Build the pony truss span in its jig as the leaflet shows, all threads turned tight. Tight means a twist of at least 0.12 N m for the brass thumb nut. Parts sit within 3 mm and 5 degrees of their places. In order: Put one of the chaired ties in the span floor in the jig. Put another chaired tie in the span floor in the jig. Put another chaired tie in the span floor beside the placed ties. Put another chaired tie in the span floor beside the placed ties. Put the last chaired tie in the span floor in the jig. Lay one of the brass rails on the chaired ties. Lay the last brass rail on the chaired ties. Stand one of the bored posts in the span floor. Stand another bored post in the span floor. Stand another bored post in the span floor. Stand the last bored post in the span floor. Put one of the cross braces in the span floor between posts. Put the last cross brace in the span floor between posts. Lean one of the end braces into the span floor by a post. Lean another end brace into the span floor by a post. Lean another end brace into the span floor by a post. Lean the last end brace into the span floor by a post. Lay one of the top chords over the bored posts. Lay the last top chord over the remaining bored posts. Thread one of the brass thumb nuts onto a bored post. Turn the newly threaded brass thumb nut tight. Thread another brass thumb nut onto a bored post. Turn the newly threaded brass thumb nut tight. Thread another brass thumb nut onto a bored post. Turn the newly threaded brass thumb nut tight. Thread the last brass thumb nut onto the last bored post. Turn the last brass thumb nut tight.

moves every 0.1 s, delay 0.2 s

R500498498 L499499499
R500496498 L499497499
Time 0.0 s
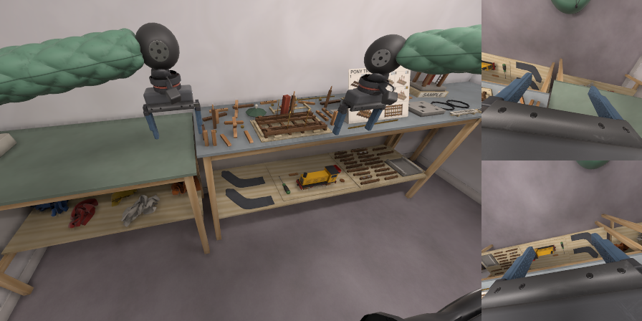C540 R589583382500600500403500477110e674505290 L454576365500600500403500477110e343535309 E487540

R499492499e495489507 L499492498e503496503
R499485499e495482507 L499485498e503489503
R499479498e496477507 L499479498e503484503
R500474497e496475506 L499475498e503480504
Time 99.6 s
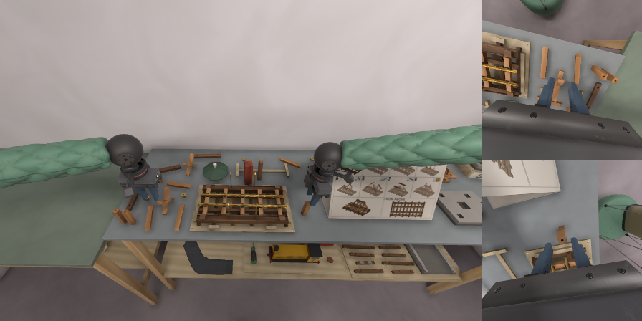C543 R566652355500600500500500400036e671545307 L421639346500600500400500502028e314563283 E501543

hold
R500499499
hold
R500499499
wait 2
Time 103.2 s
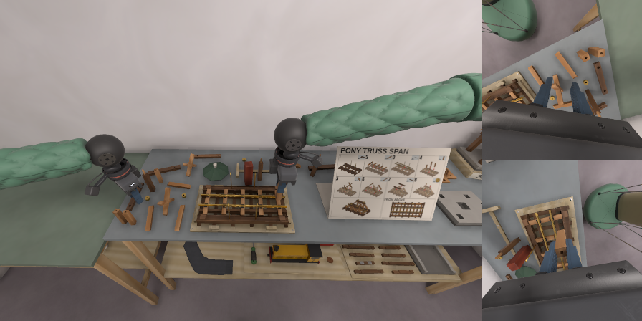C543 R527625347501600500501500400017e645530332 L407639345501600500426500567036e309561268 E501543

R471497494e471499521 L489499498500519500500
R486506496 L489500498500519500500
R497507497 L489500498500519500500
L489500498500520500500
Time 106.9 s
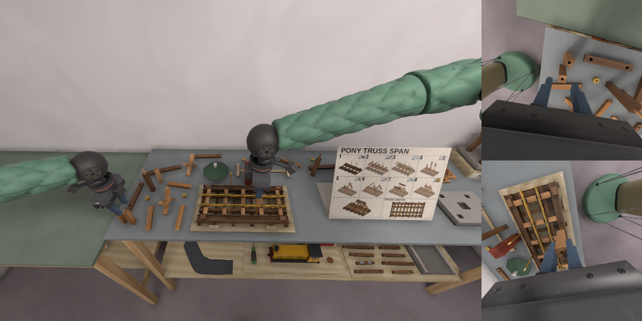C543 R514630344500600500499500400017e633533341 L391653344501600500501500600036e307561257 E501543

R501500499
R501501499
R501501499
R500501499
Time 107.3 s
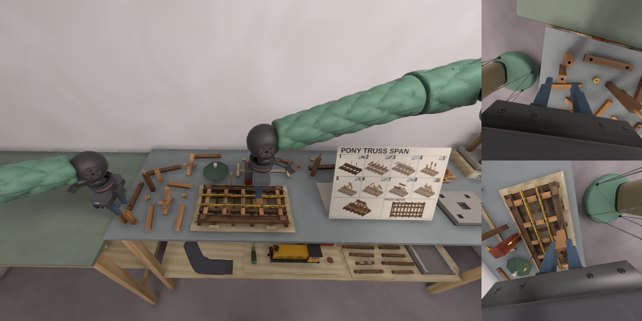C543 R514630344500600500499500400017e633533342 L391653344501600500501500600036e307561257 E501543

R500502499
R501503499
hold
hold
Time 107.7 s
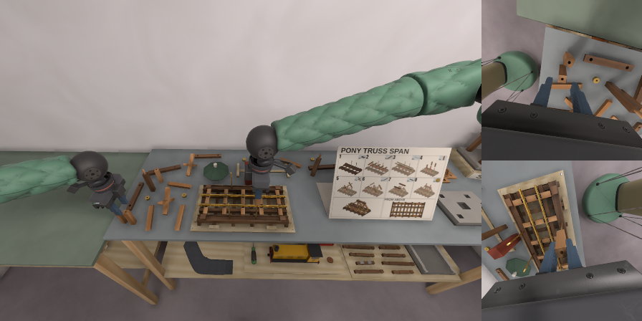C543 R514631344500600500499500400017e632534342 L391653344501600500501500600036e307561257 E501543

hold
R501510499
R501522499e492514507
R501532499e492519508
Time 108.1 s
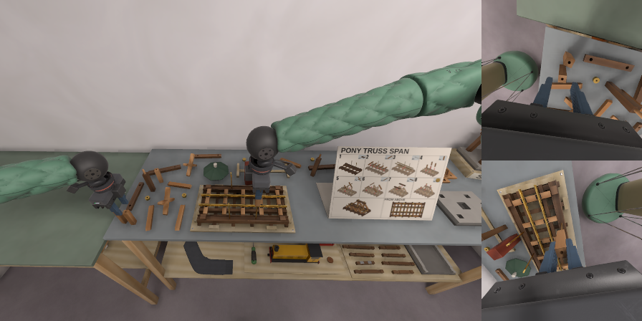C543 R514633345500600500499500400017e632535342 L391653344501600500501500600036e307561257 E501543

R501534499e491521508
R502533498
R501527498
R501522498
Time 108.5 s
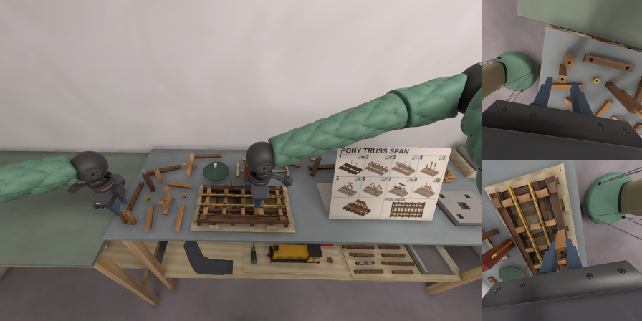C543 R514647344500600500499500400017e630543345 L391653344501600500501500600036e307561257 E501543

R501514499
R501509499499501500500
R501506498498500500500
R501503498499500500500
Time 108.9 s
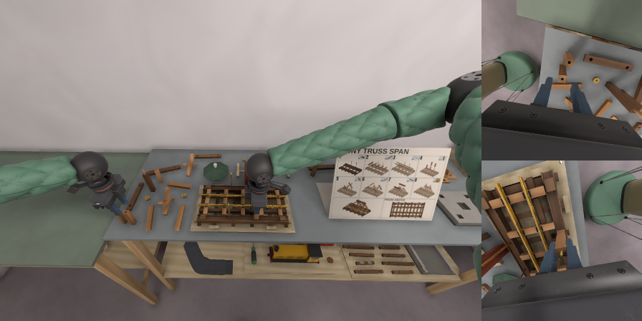C543 R514655344500600500498500400017e629548346 L391653344501600500501500600036e307561257 E501543

R501500499501500500500
R501500500503500500500
R501501500503500500500
R501503499501500500500
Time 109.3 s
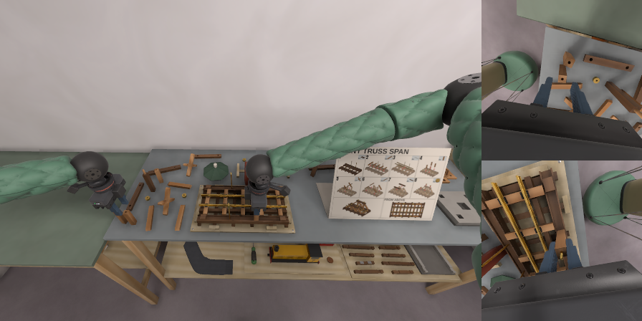C543 R514656345501600500499500400017e629549346 L391653344501600500501500600036e307561257 E501543

R501503499499500500500
R501502499
hold
hold
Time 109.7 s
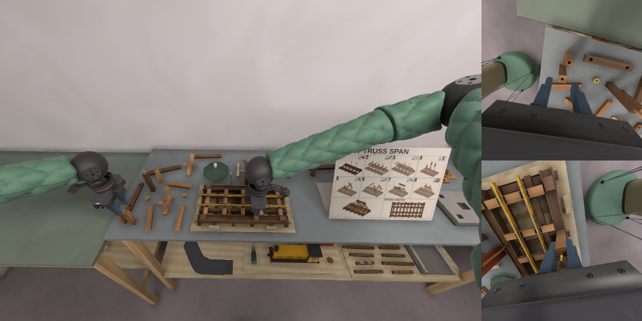C543 R514657344501600500499500400017e628550346 L391653344501600500501500600036e307561257 E501543

R501500498500500500512 L501500498500499501500
L502502499500496501500
R501499499 L502509499500492500500
L502515500500490500500
L501522499500493500500
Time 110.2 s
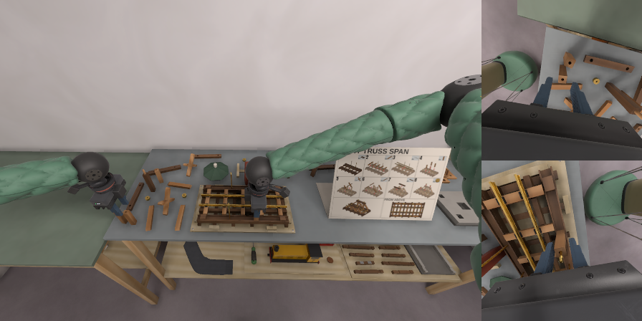C543 R514658344501600500499500400029e628550346 L391654344500600500498500600036e307562258 E501543

L501524499e503505514
L501518499e503503513
L501510499
L501504499
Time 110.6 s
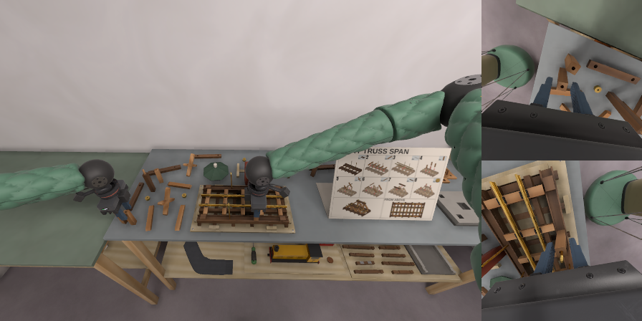C543 R514657344501600500499500400029e628550346 L392664344500600500489500599036e308563261 E501543

L501500499
hold
L501498499501499500464
hold
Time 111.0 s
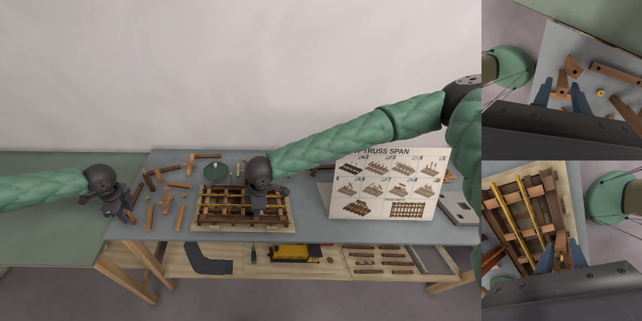C543 R514657344501600500499500400029e628550346 L392666344500600500490500599036e308564262 E501543

L501499499500500500500
hold
hold
hold
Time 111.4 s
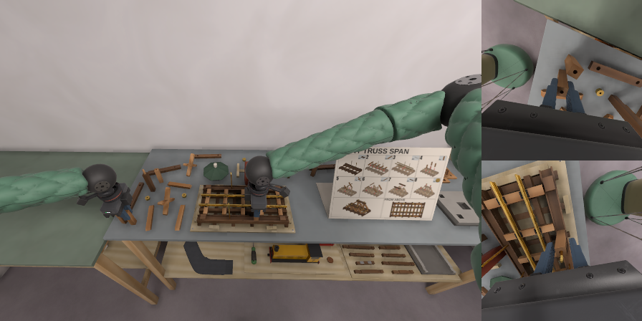C543 R514657344501600500499500400029e628550346 L392666344500600500489500599017e308564262 E501543

R501493498 L501493498
R501484498e500489500 L502486498
R501470499e502480498 L507473499
R503459499500501501500e505476494 L515462499
R514456499500504500500 L526457498500501500500
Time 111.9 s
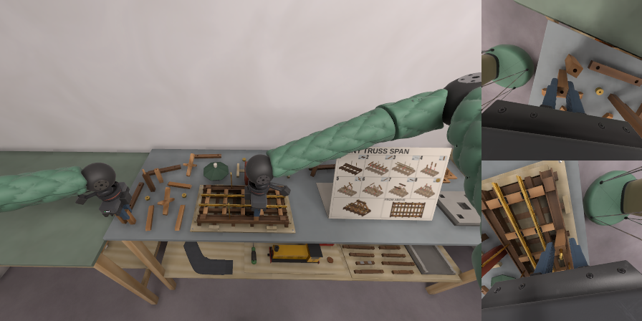C543 R514653344501600500499500400029e629545345 L392662344500600500489500599017e308563260 E501543

R527457499500508500500 L536457499500502500500
R538466499500511500500 L543462499
R546471500500513500500e543487465 L547464500500502501500
R549478500500514500500e543490462 L547468500
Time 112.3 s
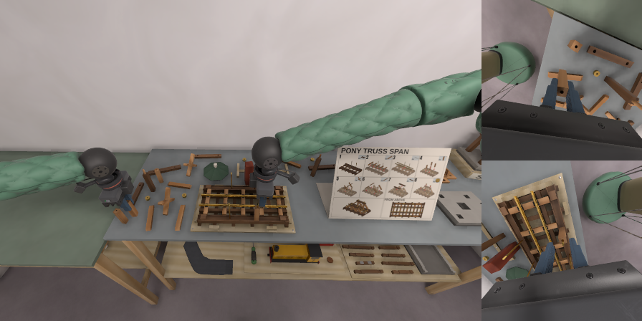C543 R521635345500600500491500400029e642535336 L404645344500600501491499600017e310561268 E501543

R551480499500515500500e544494458 L549469499499502500500e516496549
R551483499500516500500e542499456 L550472498499502499500e519495551
R553485499500516500500e541501452 L551473499500502499500
R553487499500516500500e538504451 L551475499500502500500
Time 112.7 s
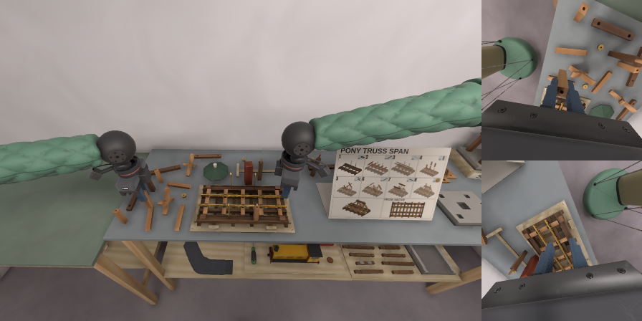C543 R541627345500600500470500405029e661532317 L423632344500600500493500600017e315560286 E501543

R553488499500516499500e536506451 L552476499500502500500
R553489499499516499500e532510452 L553479499500502500500
R553490500500515500500e528511451 L553481499500502500500
R553491500500516500500e526511450 L554484499500502500500
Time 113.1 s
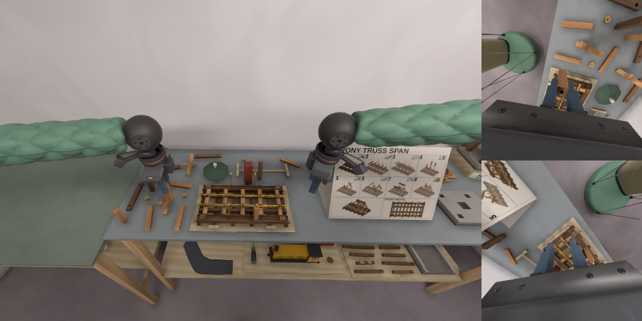C543 R563621345500600500449500414029e677535294 L444622345500600500496500600017e327557308 E501543

R553490499500516499500e522511452 L554486499500502500500
R552490499500516499500e520513453 L555490499500502499500
R551490499500515500500e515515457 L553496499500502499500
R548490499500515500500 L548506499500502499500
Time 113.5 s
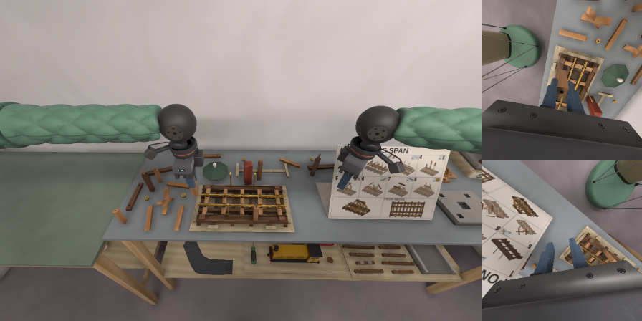C543 R585617345500600500430500429029e688540270 L467615345499600500499500600017e346555330 E501543

R545489499500514499500 L540515499
R531489499500510499500 L523519499
R517490499500506499500 L508517499
R505493499 L500510499
